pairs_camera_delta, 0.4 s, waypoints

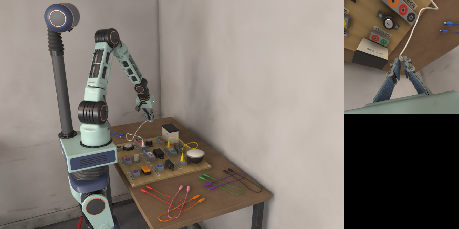R -135 24 2001, 13 66 73, -96 -9 25, 10. Base. Camera 873, -1 -94 -35

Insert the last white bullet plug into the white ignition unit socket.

position x=+5 y=+40 z=-105 rotation rx=-22.1 ry=+4.8 rz=+10.3 grip=-10 | base forward=+0 left=+0 turn_left=+0.0
